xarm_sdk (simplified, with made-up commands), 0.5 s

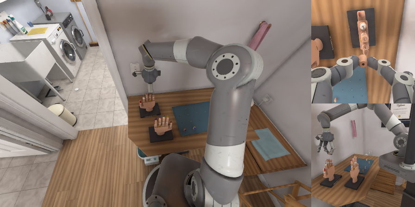R 514 403 298, 4 1 -100, 92 39 4, 11, tips 0 -19 175, 30 107 171, 0 16 178, -30 94 176. Base. Head 20 54. Camera 9 182 879, 55 20 -81, 34 -94 0
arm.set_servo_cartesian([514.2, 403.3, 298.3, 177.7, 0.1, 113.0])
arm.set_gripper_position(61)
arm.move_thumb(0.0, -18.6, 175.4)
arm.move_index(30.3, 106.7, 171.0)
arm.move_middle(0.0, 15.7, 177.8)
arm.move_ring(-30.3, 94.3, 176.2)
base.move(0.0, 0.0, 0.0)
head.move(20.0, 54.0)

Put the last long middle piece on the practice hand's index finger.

arm.set_servo_cartesian([493.0, 453.6, 272.9, 177.6, -0.2, 113.6])
arm.set_gripper_position(0)
arm.move_thumb(0.0, -15.9, 174.6)
arm.move_index(30.3, 107.7, 170.0)
arm.move_middle(0.0, 11.2, 176.3)
arm.move_ring(-30.3, 103.0, 172.5)
